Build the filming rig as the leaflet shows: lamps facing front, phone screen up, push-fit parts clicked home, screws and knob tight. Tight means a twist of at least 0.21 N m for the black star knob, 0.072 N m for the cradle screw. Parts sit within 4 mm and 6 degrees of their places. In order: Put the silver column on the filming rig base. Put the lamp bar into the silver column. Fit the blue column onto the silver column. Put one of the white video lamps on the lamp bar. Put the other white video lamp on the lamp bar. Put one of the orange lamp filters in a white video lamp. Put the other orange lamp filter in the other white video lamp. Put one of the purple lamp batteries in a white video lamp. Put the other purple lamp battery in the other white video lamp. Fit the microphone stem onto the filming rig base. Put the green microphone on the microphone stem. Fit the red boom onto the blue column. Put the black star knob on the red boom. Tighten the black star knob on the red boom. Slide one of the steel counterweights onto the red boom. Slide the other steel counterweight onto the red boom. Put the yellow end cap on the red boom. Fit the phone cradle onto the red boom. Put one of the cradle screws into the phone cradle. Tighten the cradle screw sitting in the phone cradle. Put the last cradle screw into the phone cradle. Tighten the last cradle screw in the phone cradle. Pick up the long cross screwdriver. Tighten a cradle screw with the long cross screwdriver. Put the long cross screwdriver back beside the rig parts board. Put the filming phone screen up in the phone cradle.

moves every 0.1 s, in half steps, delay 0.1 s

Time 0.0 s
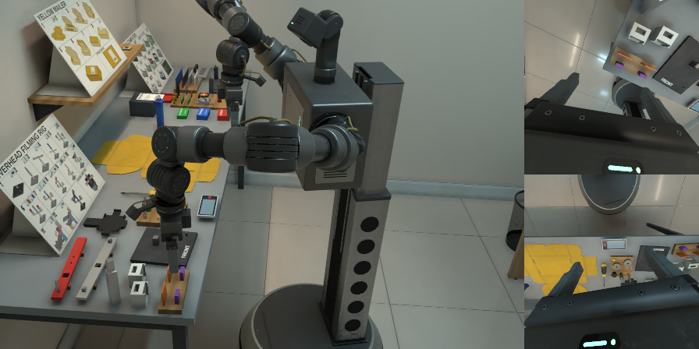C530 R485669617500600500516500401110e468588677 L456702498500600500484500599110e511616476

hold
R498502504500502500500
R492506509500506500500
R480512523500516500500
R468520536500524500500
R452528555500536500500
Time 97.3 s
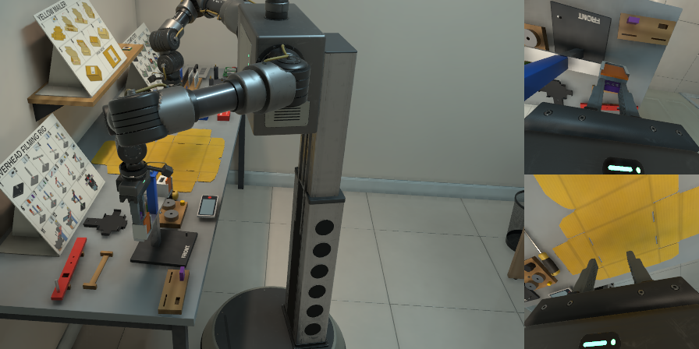C530 R427705701500600500520500598053e446606751 L427704538501600500488500401032e444608487

hold
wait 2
L502492499
L502482499
L506470498
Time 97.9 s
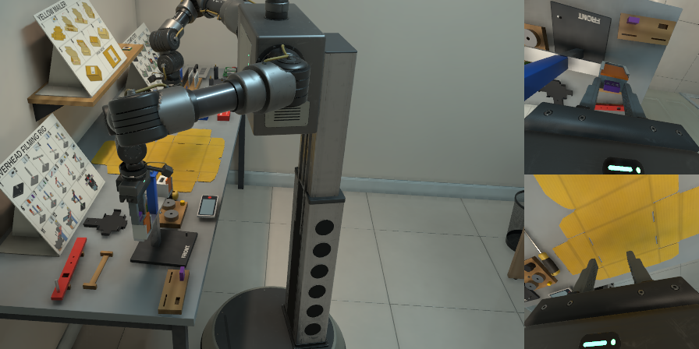C530 R427705701500600500520500598053e446606751 L427703538501600500488500401039e445607487

L514466498500498500500
L532476494500496500500
L549496489500494500503
L561524482500492500500
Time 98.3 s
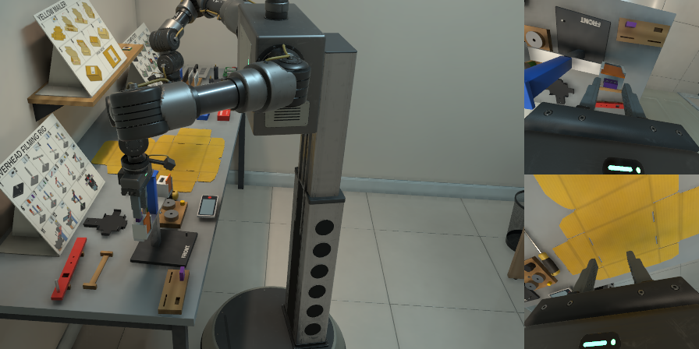C530 R427705702500600500520500598053e446606751 L431698537501600500489500401039e447604484

L562548480500492500500
L563572477500492500500e522550473
L563588475500494500500
L559596473500494500500
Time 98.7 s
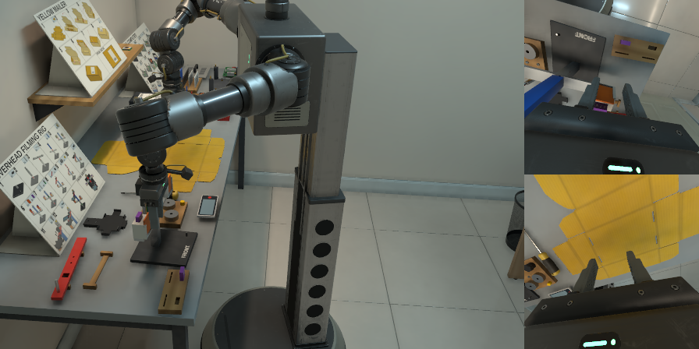C530 R427705701500600500520500598053e446606751 L443709533500600500494500400042e451614479

L556596473
L550588475501496502500
L541574480501496502500
L525554486
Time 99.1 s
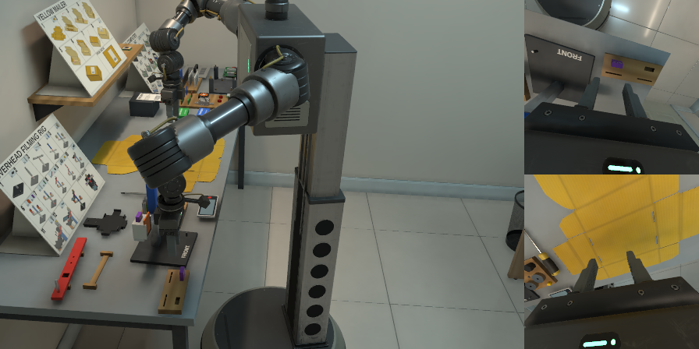C530 R427705701500600500520500598053e446606751 L453726528500600500497500400042e459628475

L513540494
L504524499
L501514502
hold
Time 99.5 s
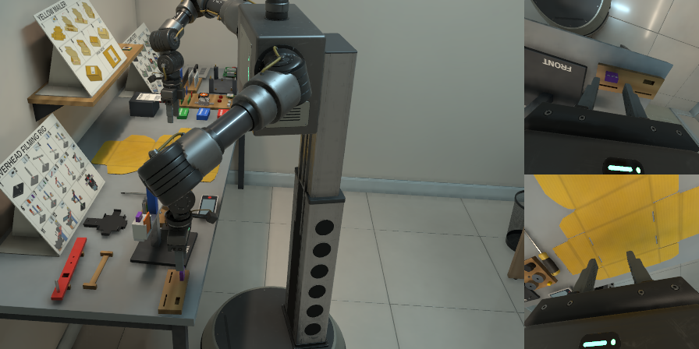C530 R427705701500600500521500598053e446606751 L455734527500600500498500400042e461632474

hold
hold
hold
hold
L499506498
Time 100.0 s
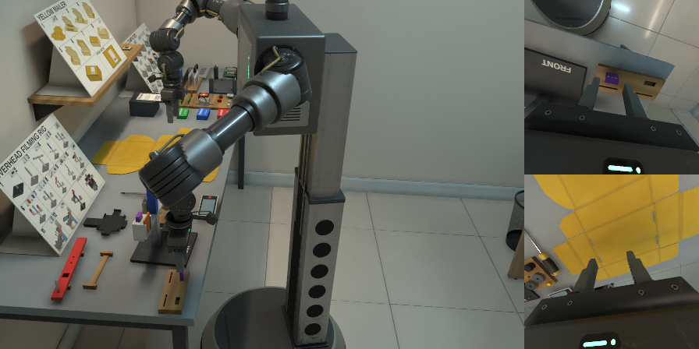C530 R427705701500600500520500598053e446606751 L455734527500600500498500400042e461632474

L499514498
L500526497
L500532500
L501530502
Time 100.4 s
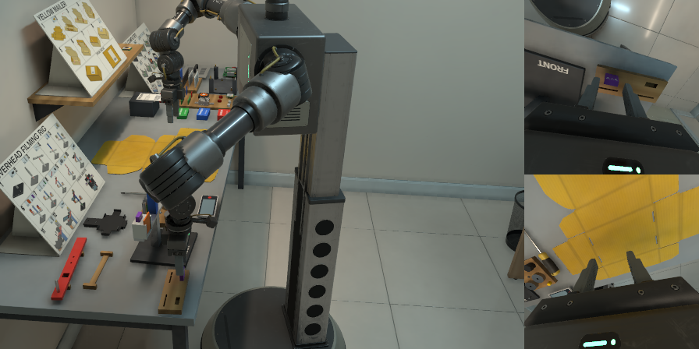C530 R427705701500600500520500598053e446606751 L455738527500600500498500400042e462635475

L500522500e495508507
L500512500e495502504
Le497500503
hold
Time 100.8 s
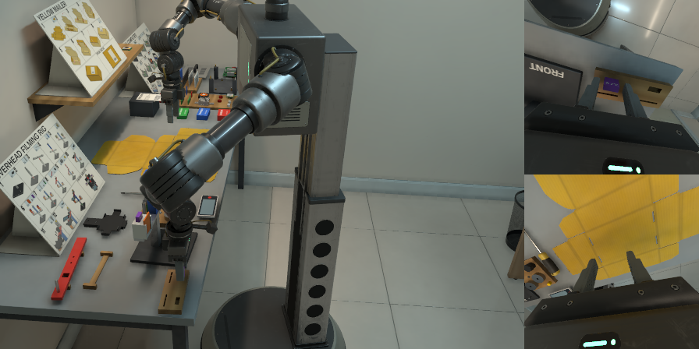C530 R427705701500600500520500598053e446606751 L455741527500600500498500400042e461636476

L502500499500500500460
L500500500500500500460
L500500500500500500462
hold
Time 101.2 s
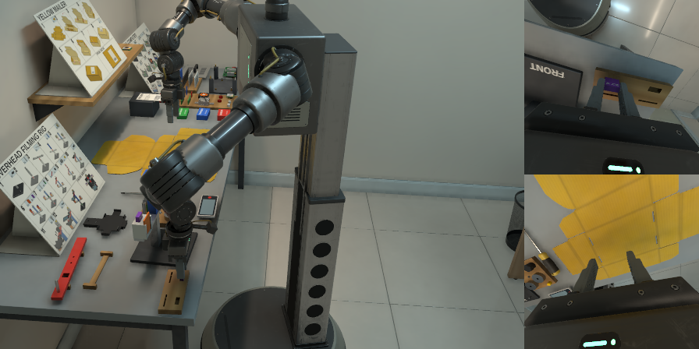C530 R427705701500600500520500598053e446606751 L455741527500600500498500400025e461636476

hold
hold
L500490500
L501478502
L497456508
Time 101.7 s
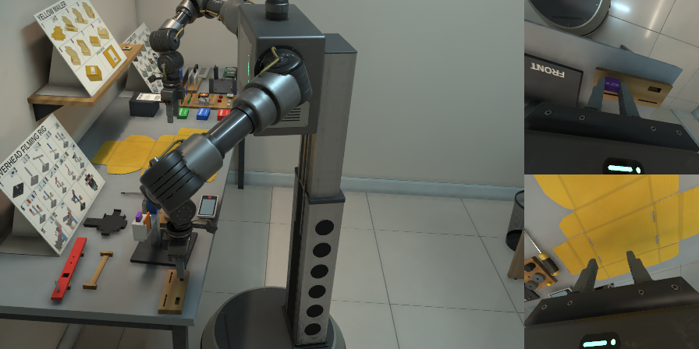C530 R427705701500600500520500598053e446606751 L455739527500600500498500400025e461635475

L492436515
L482412531
L476396545
L472388562499502498500e427420556
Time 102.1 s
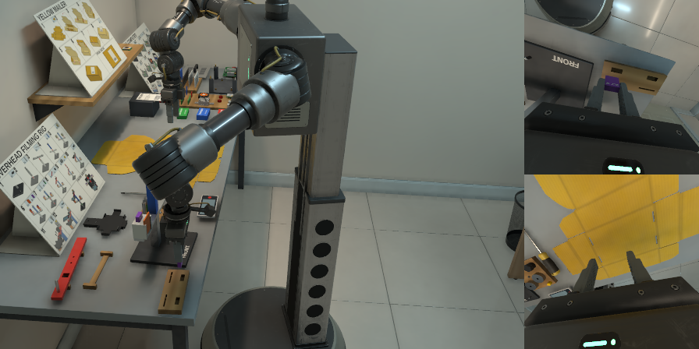C530 R427705701500600500520500598053e446606751 L452724532499600501498501400025e455626478

L472392575499504498500e421418571
L475400593499506498500e416422592
L477412608499506498500
L478424618500508500500e421412632
